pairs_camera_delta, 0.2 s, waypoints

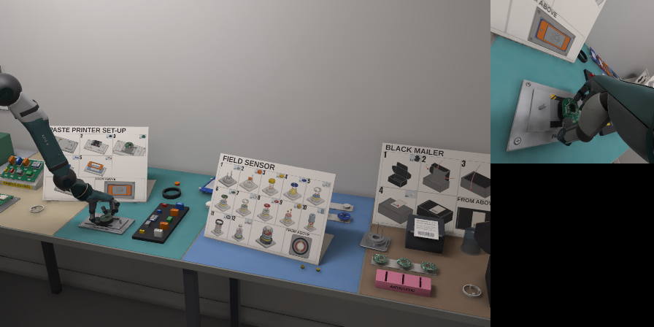R -512 204 1911, 9 92 37, 79 -30 54, 26, tips 16 19 107, 16 76 108, 6 44 68. Base. Camera 1835, -1 -90 -43

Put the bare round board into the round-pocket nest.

position x=+1 y=+2 z=+2 rotation rx=+0.0 ry=-0.8 rz=-0.2 grip=-15 thumb thumb_x=+0 thumb_y=+3 thumb_z=-1 index index_x=+0 index_y=-3 index_z=-1 middle middle_x=+0 middle_y=+0 middle_z=+1 | base forward=+0 left=+0 turn_left=+0.1
